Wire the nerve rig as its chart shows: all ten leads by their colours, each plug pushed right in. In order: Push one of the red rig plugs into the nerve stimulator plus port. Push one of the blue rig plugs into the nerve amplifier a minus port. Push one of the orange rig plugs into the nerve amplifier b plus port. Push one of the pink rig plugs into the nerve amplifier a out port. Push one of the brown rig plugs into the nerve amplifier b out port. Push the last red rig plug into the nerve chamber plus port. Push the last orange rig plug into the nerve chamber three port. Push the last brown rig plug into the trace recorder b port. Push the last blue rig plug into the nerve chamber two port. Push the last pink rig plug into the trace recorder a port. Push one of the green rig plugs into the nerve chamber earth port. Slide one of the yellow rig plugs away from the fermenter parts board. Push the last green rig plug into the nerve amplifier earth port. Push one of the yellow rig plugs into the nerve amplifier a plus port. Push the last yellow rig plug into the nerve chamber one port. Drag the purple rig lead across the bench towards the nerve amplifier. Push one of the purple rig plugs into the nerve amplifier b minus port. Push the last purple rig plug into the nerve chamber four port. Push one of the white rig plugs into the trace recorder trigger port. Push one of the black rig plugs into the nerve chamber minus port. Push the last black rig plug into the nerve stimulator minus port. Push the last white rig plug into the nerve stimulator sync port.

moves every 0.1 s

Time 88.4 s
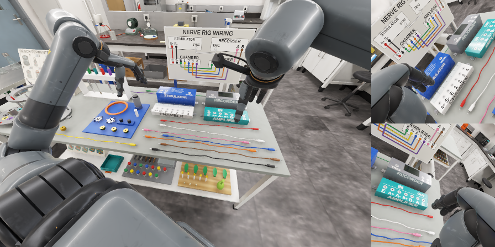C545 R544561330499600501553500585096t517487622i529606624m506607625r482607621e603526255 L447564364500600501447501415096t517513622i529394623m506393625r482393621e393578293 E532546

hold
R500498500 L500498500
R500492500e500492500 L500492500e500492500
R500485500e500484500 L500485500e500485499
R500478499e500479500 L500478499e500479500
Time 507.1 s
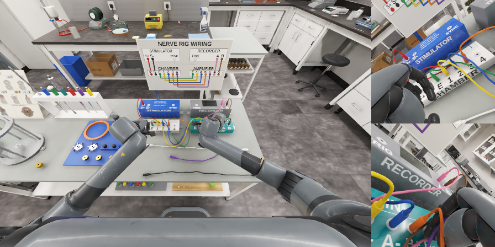C552 R547651367524595517548473584000t512551620i523545621m506560624r486543556e586609272 L449637339500600500510500401009t517472607i526436609m506457575r487460566e404612242 E500552

hold
R501506502
hold
R501504502
R502495503
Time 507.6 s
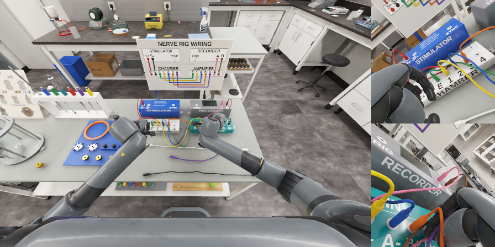C552 R547651367524596517548473584000t512552620i523545621m506559624r486543556e586609272 L449637339500600500510500401009t517472607i526436609m506457575r487460566e404612242 E500552

R503485505e505494505
R504479507
R503479507
R503486506
Rt508519491i500495498m500488494
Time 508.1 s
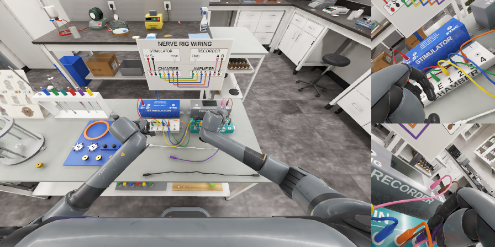C552 R548644369523596516548474584000t512551620i523546621m506559624r486543556e587607274 L449637339500600499510499401009t517472607i526436609m506457575r487460566e404612242 E500552

Rt507515493i500497499m500490495r500500501
Rt506511496i500499500m500492496
Rt506506498i500501501m500494497r500499502
R501498502500500501500t506504499i500503501m500496498r500499502
R502497503495500504500t505497501i501507502m500499499r500499504
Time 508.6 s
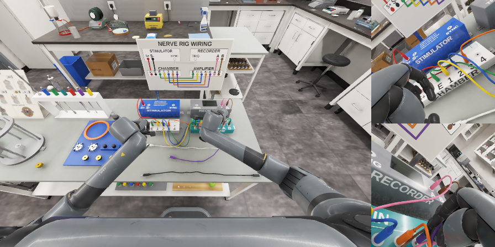C552 R548644369522596515548476584000t512550621i524547622m506559624r487542558e587606274 L449637339500600499510499401009t517472607i526436609m506457575r487460566e404612242 E500552

R503495503490500507500t503485502i501513502m500505499r500499505
R502495503t502479502i502518503m500509500r500499506
R501495502497500502500t502476502i502518503m500508500r500499505
R500496500t504483502i502517502r500499504
R500495499t503493501i501507501
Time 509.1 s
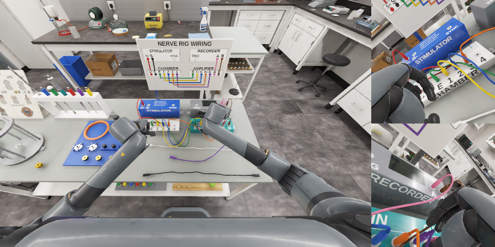C552 R548642369516598507549486586028t516525624i526569625m506568624r487540566e587606275 L449637339500600499510499401009t517472607i526436609m506457575r487460566e404612241 E500552

R500496499t502499500i500502500r500500501
R500497500
Rt500501500
hold
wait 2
R500510500
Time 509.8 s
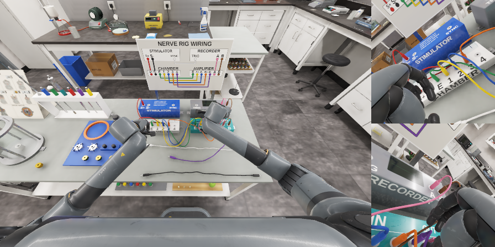C552 R548640369516598507549486586027t517525624i526569625m506568624r487540567e587605275 L449637339500600499510499401009t517472607i526436609m506457575r487460566e404612241 E500552

R500519500
R500515499
R499505500
R500501500
hold
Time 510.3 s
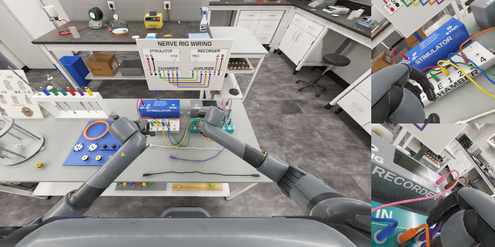C552 R548646369516598506549486586027t517525624i526569625m506568624r487540567e586607274 L449637339500600499510499401009t517472607i526436609m506457575r487460566e404612241 E500552

hold
hold
Rt500505500i500496500m500496500
hold
Rt500505500i500495500m500496500
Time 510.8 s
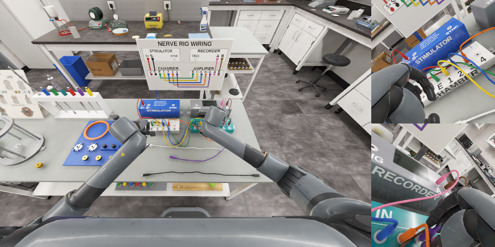C552 R548646369516598507549486586023t517527624i525567625m506566624r487540567e586607274 L449637339500600499510499401009t517472607i526436609m506457575r487460566e404612241 E500552

Rt500505500i500495500m500496500
Rt500505500i500495500m500496500
Rt500505500i500495500m500496500
Rt500505500i500495500m500496500
Rt500505500i500500499m500496500
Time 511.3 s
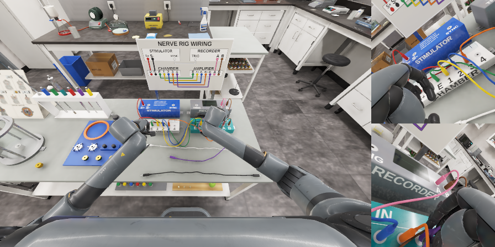C552 R548646369516598507549486586008t517535624i525560625m506559624r487540567e586607274 L449637339500600499510499401009t517472607i526436609m506457575r487460566e404612241 E500552

Ri500501500m500495501
Rt500500499m500495500
Rm500495500
Rm500494500
Rm500495500
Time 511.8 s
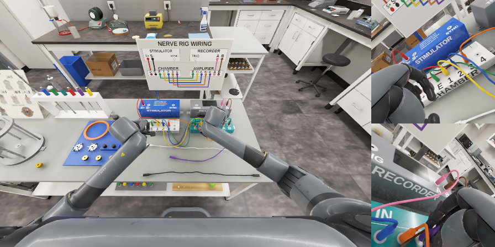C552 R548646369516598507549486586005t517536623i525562625m506552625r487540567e586607274 L449637339500600499510499401009t517472607i526436609m506457575r487460566e404612241 E500552

Rt500503499i500496499m500498499
Rt502514496i499491497m500494496r500500498
Rt503524490i499486495m500490493r500500497
Rt504527488i499484494m500489493r500500497
Rt504526488r500500497
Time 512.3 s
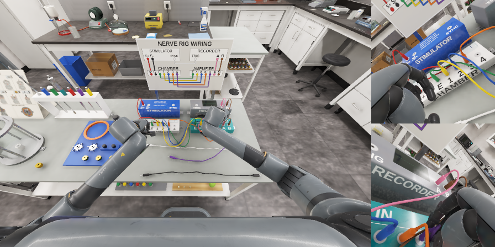C552 R548646369516598506549486586000t516540622i525560625m506546622r487540564e586607274 L449637339500600499510499401009t517472607i526436609m506457575r487460566e404612241 E500552

Rr500500497
Ri499483494r500500497
Rm500491495r500500497
R500501499r500500497
R500504498
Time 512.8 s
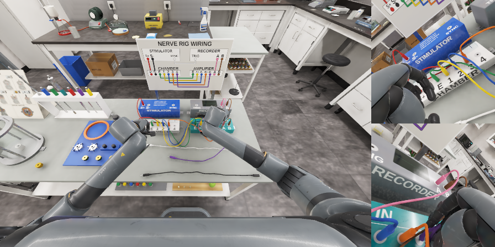C552 R548646369516598507549486586000t516540622i525561625m506546622r487540559e586607274 L449637339500600499510499401009t517472607i526436609m506457575r487460566e404612241 E500552

R501506498
R501509498t504525488r500501499
R501511497
R501513497
R502514497r500501499
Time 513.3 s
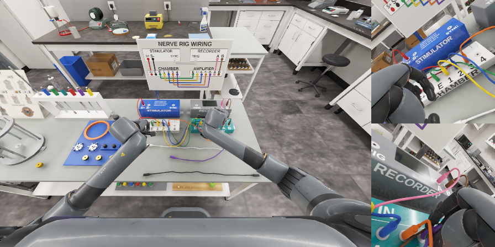C552 R548648369516598508549485586000t516541622i525561625m506546622r487541558e587607273 L449637339500600500510500401009t517472607i526436609m506457575r487460566e404612242 E500552

R502512498
R502512498
R502511499
Re502499500
hold
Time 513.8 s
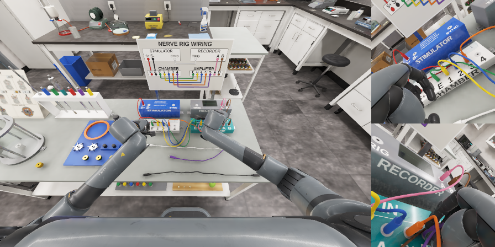C552 R548650369516598508549485586000t516542621i525561625m506546622r487542557e587607273 L449637339500600500510500401009t517472607i526436609m506457575r487460566e404612242 E500552

hold
R502503499r500501500
R502499499t503516493i499487495m500497497r500500502
R502498499t501499500i500498498m500510501r500499505
R502497499t500486502i501506499m500516502r500498508 L502500499
